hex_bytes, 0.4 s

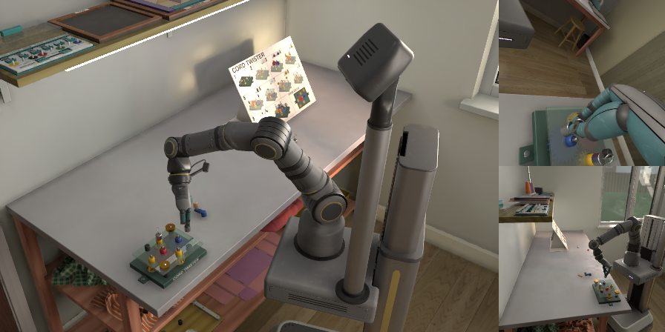R -175 1003 1173, 1 100 1, 9 1 -100, 0, tips 13 35 105, 13 47 106, 5 37 57. Base. Camera 1110, 0 57 82, 100 0 0

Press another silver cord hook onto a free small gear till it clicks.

48CA8F7A07FE7F846FFFF800800800800800800800800800800800800
